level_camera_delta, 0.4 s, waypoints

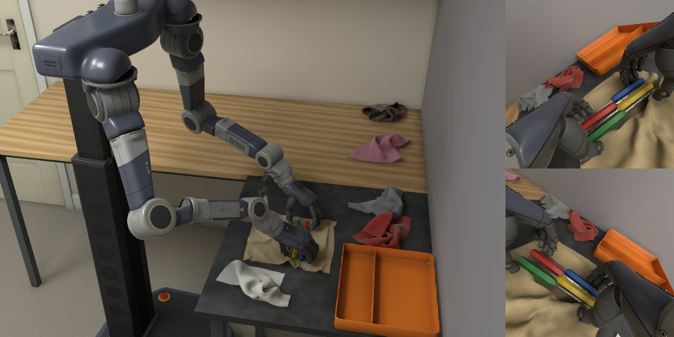R 115 1112 1285, 9 98 18, 99 -7 -7, 53, tips 15 14 124, 21 82 125, 4 83 125, -12 80 122, -27 81 110. L 140 1111 1421, 0 98 -20, -94 7 35, 55, tips 15 -11 125, 21 -81 125, 4 -81 126, -13 -81 122, -27 -83 109. Base. Camera 1129, -1 54 84, 100 1 0

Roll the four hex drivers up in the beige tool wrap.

R500500500500500500490t500507500i500495500m500498500r500497500l500498500 L500500500500500500492t500496500i500503500m500501500r500504500l500504500 B500500500
